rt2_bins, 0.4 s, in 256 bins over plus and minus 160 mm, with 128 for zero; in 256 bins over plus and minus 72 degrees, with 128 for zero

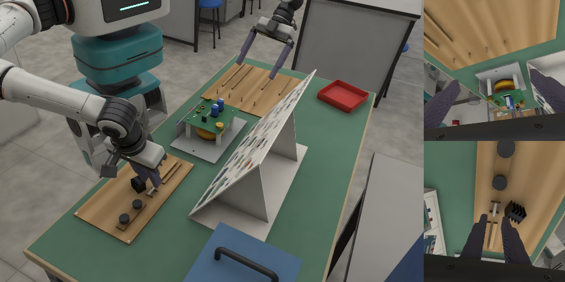R 487 -240 51, -9 30 -95, -96 -27 0, 26. L 389 306 128, 2 -64 -77, 100 3 0, 128. Base. Camera 973 -582 686, -49 58 -65, 73 68 5

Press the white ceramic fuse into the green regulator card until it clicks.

0 128 127 124 128 128 127 203 128 128 128 128 128 128 0 128 128 128
